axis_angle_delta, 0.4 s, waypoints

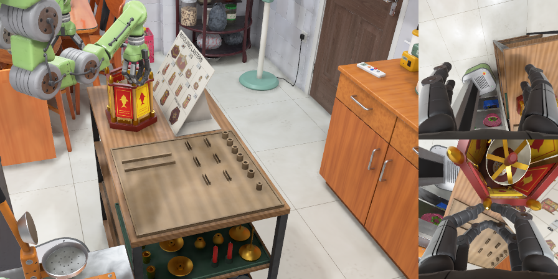R 472 11 219, -1 0 -100, 96 27 -1, 8, tips 18 -13 145, 18 11 146, -18 4 145, -18 -5 145. L 373 468 170, 0 0 -100, 89 -46 0, 126, tips 18 74 147, 18 -74 147, -18 -74 147, -18 74 147. Base. Camera -231 -1422 1028, 49 67 -56, 82 -56 4

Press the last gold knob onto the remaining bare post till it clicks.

right position: -0.2 -0.1 -1.3; rotation: -0.68 0.72 -0.12 0.3; gripper: 0.0; thumb: 0.0 3.0 -1.8; index: 0.0 -4.3 -3.1; middle: 0.0 -4.0 -3.3; ring: 0.0 3.9 -3.2
left position: 0.0 0.0 0.0; rotation: 0.66 0.75 -0.06 0.1
base: 0.0 0.0 0.0
